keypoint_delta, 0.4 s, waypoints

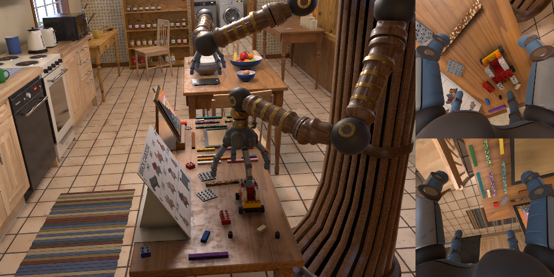R -18 523 2236, 0 100 0, -83 0 -56, 195, tips 0 -110 179, 109 0 179, 0 109 179, -109 0 179. L 97 711 1354, 0 100 0, 98 0 21, 190, tips 0 103 179, 106 0 179, 0 -106 179, -106 0 179. Base. Camera 1598, -2 39 92, 100 4 0

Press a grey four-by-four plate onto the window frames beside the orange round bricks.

R500500500t500500500i500500500m500500500r500500500 L484490519482493487532506531t500490500i481500500m500520500r519500500 B500500500
